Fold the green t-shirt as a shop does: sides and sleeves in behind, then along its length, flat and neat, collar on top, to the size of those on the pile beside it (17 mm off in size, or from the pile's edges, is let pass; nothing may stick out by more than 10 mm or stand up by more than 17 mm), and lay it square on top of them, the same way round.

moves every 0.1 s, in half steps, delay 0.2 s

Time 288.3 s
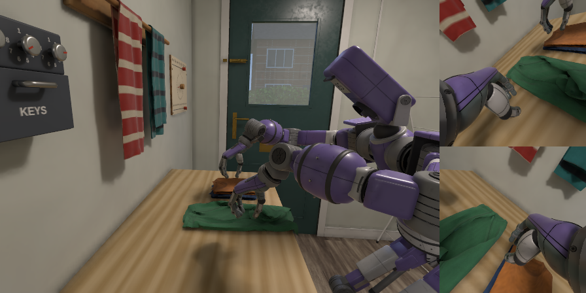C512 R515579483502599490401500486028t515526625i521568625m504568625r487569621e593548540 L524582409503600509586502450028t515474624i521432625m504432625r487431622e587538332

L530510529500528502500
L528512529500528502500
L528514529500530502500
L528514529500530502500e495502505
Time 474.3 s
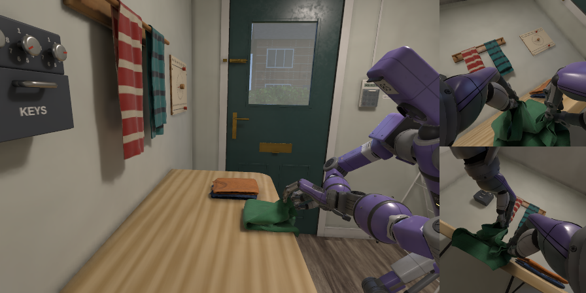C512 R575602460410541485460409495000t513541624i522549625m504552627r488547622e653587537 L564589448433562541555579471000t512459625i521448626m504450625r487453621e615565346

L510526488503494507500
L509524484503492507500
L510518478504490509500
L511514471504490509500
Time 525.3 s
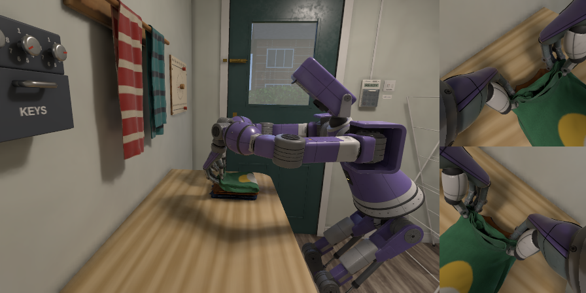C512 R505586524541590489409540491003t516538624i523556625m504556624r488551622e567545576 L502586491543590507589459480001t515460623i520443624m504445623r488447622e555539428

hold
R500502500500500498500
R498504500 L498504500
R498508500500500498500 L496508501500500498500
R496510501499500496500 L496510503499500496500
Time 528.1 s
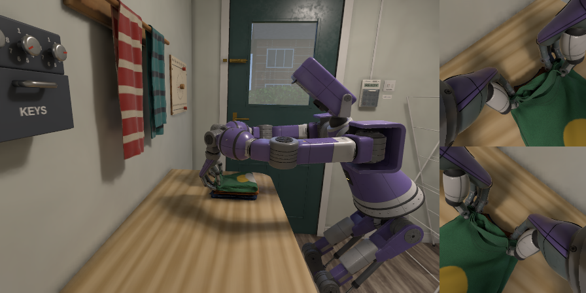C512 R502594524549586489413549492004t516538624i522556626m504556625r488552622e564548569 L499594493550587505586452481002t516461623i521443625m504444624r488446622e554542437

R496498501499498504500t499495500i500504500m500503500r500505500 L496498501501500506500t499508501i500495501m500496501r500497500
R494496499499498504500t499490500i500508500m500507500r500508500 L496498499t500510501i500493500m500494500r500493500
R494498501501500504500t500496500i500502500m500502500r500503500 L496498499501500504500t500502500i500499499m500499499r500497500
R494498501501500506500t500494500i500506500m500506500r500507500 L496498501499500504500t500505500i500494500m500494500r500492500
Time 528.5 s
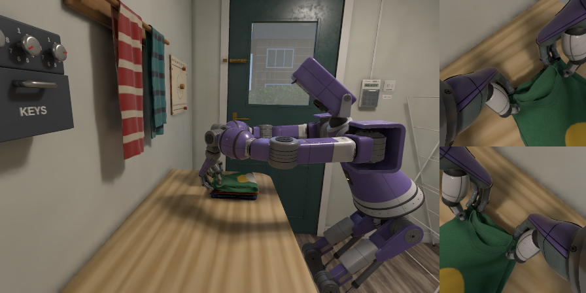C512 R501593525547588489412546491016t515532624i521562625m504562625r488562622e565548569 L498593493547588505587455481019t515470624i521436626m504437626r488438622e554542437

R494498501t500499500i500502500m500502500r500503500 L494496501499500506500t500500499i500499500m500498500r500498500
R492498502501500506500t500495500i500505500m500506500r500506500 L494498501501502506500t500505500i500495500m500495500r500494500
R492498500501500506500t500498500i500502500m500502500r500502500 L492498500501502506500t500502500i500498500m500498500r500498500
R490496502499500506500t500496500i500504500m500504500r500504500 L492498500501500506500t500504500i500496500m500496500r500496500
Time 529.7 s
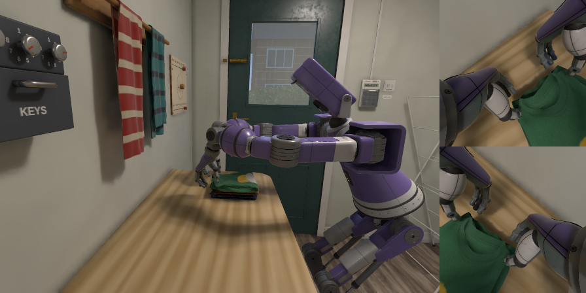C512 R495590526534594491406533489039t514520624i521574625m504574625r488574622e565546571 L492590492535594505592467478039t515480624i521426625m504426625r488425622e554540434

R504484509500494508500 L503484493502506510500
R504484511502492508500 L502482489500508510500
R505482515502492510500 L504482487500508510500
R505480517500490510500 L504480487500510510500
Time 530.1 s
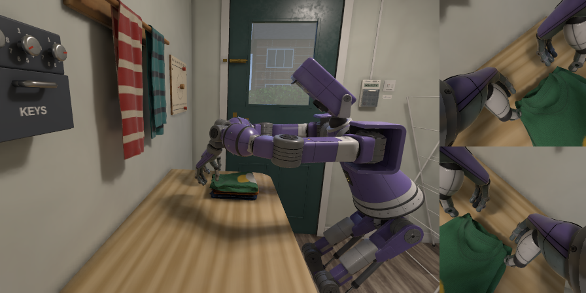C512 R495587527528596493405526486039t514520624i521574625m504574625r488574622e567545575 L492587491528596504593474475039t515480624i521426625m504426625r488425622e555539430

R506478521500490510500 L505478483500510510500
R507476525500488510500 L504476481502512510500
R509474527500486512500 L506476478502514510500
R512474528500486512500 L508476478500516510500
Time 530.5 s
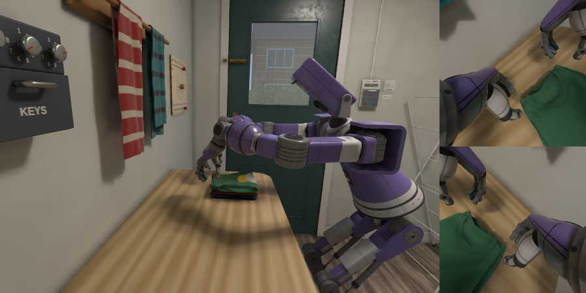C512 R496583531521598495404519480039t514520624i521574625m504574625r488574622e569545580 L493583488520598502593482468039t515480624i521426625m504426625r488425622e556538424

R514474530500484510500 L512472475500516510500
R514472532500484510500 L513470473502516512500
R514472530500484510500 L513472475502516512500e517488462
R510482518501490506500 L509484484
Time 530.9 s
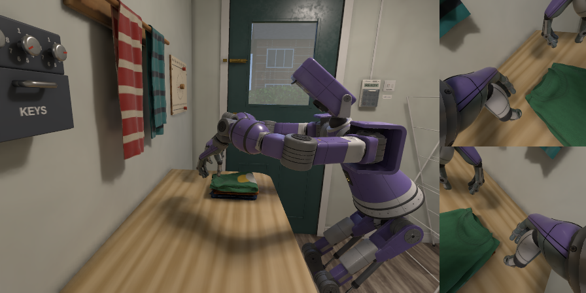C512 R498577537512599497406511469039t514520624i521574625m504574625r488574622e574544588 L494577483513599501590489458039t515480624i521426625m504426625r488425622e559537417

R503492507500496502500
L500500500
hold
Rt501500500i500501500 L500500500
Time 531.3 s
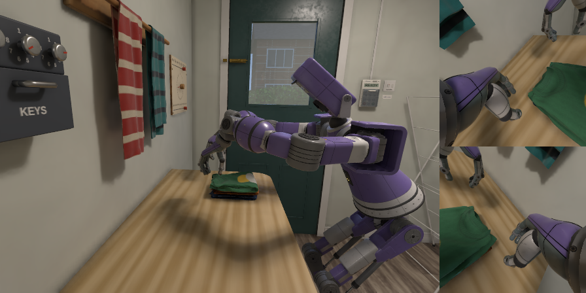C512 R499574541508600498407507463039t514520624i521574625m504574625r488574622e577543592 L496574480508600501588493453039t515480624i521426625m504426625r488425622e562535411

Rt515505501i501510500m500505501r500501500
Rt541526493i502533496m500522503r499512501
Rt551547477i504553484m500548498r498530500
Rt535562461i504551476m500561485r496557485
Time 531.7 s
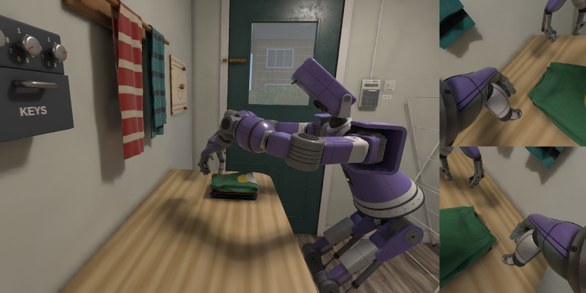C512 R499574541509600498407507463042t524522625i521581626m504577626r488575622e577543592 L496574480509600501588493453039t515480624i521426625m504426625r488425622e561535411

Rt497562455i503535476m500547480r496551480
Rt486540469i502515487m500524484r498530483
Rt488517487i501507493m500511491r499511491
Rt496506495m500508493r499507493
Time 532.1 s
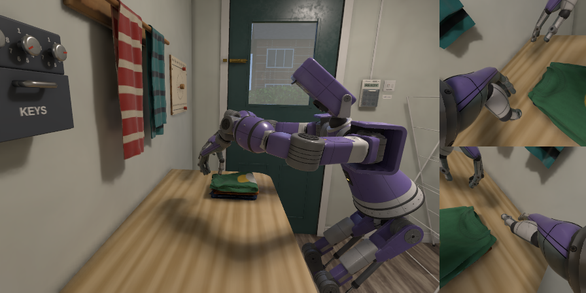C512 R499574541509600498407507463032t564594582i526639601m504642612r483635608e577543592 L496574480509600501588493453039t515480624i521426625m504426625r488425622e561535411

Rt498502500m501506494r499506493 Lt501500500i500499500
Lt515495501i501490500m500495501r500499500
Lt541474493i502468496m500479503r499488501
Lt551453477i504447484m500446495r498471500
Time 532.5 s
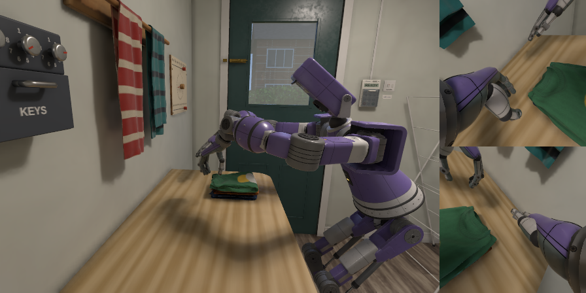C512 R499574541509600498407507463029t556604574i527643597m504652603r482644598e577543592 L496574480509600501588493453040t516480624i521425626m504426625r488425622e561535411

Lt535438461i504449476m501433479r496443485
Lt500438455i503470482m501449475r496449480
Lt485460471i501488490r498470483
Lt487484489i501492492m500492492r499490492
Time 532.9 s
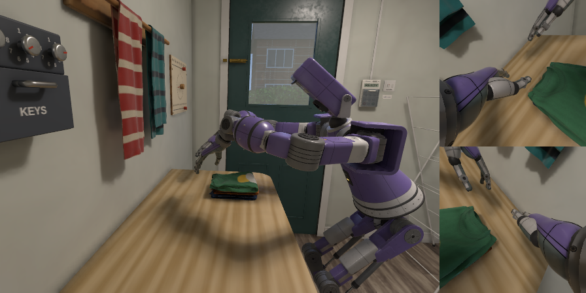C512 R499574541509600498407507463029t555604574i527643597m505653602r482645597e577543592 L496574480509600501588493453045t573425595i525368608m504362615r484379616e561535412

Lt492496500m500497497r499492492
R502500500 Lt497499500m500498498
R504502499498498502500 L500500500500502500500
R506504499498496502500 L502502500500504502500
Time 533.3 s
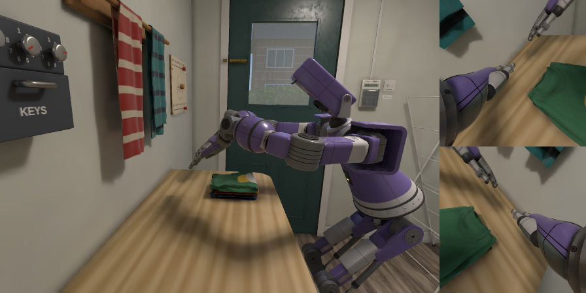C512 R499574541509600498407507463029t555604574i527643597m505653602r482645597e577543592 L496574480509600501588493453030t557397575i526358598m504347602r482357600e561535412

R512506500498494502500 L502504502503506504500
R520508498497490505500 L504506501503506504500
R526510497495488507500 L506508501503510504500
R529512494496484509500 L506508501503512506500
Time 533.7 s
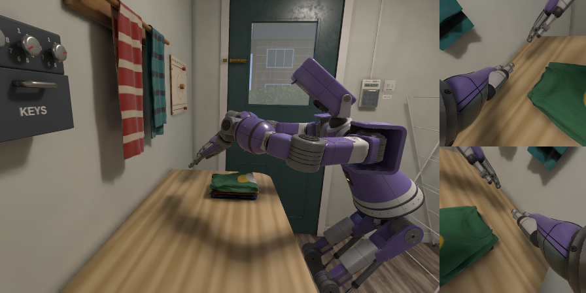C512 R501575540507600497408505460029t555604574i527643597m505653602r482645597e578544593 L496575480507600502586495450029t555396575i526357597m504347602r482355598e562536411

R535516493494480511500e532514530 L509510502503514507500
R539518492494478511500e537512534 L509514502506516509500
R545520489492478512500 L511516506506520509500
R544520487492476512500 L511516506506522509500
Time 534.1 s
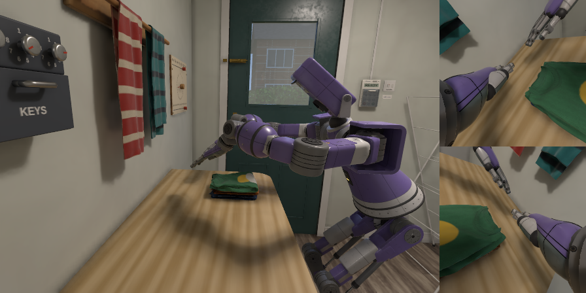C512 R508578539500600494414496449029t555604574i527643597m505653602r482645597e584547599 L497577481503600504582500442029t555396575i526357597m504347602r482355598e563538408

R546522487490474512500 L512518508508522511500
R546524485491472514500 L512520510508524511500
R545524481491472514500 L512522512508524511500
R543524479492472512500 L511522512508524511500
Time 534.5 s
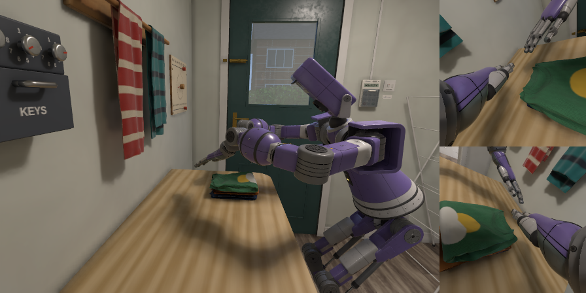C512 R517582536492599487426485434029t555604574i527643597m505653602r482645597e592551606 L500580482496600509571509430029t555396575i527357597m504347602r482355598e565542404

R539524478492472512500 L513522514508526511500
R538524476492472512500 L513524516509528513500
R534524475492474510500 L514524518508526511500
R531524472491474508500 L514524522510526510500
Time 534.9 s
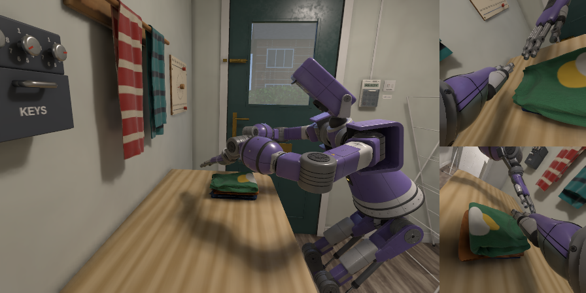C512 R526587531485597479443475422029t555604574i527643597m505653602r482645597e599555609 L502585486490598516555519419029t555396575i527357597m504347602r482355598e567548402

R529522472489476508500 L513524524512526508500
R527522472489478506500 L513526524511526506500e502528508
R525522471491478504500 L513524526513526504500e498528513
R523520471491478504500 L514522528513524504500
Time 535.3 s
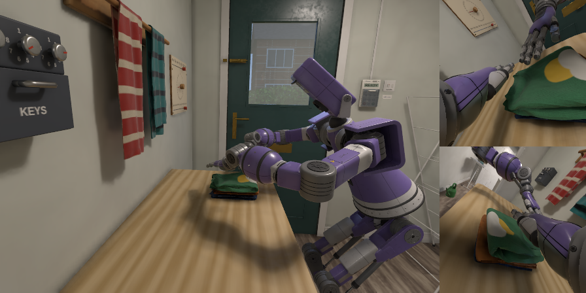C512 R532592525483594470460466415029t555604574i527643597m505653602r482645597e602560610 L505590490487596526537528412029t555396575i527357597m504347602r482355598e569554402

R521518471490480502500 L514522528513522502500
R517516474492484502500e494516489 L514522528513522502500
R515516475492486502500e494514489 L514520528513520502500
R512514477492486500500 L511518524510516500500
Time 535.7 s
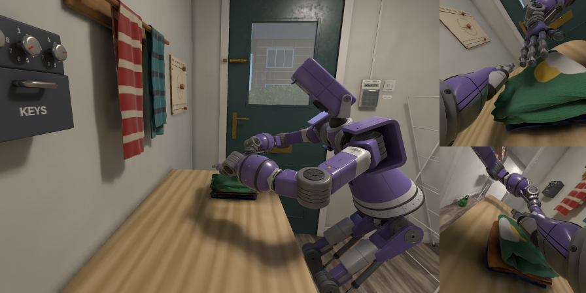C512 R537596519487591461474459413029t555604574i527643597m505653602r482645597e602565608 L508594497491593536521537410029t555396575i527357597m504347602r482355598e568560406

R510514480494488499500 L510516520508514500500
R509510482496490499500 L510514518508514500500
R508508486496492499500 L509512515506512499500
R504506489 L507508513506508499500
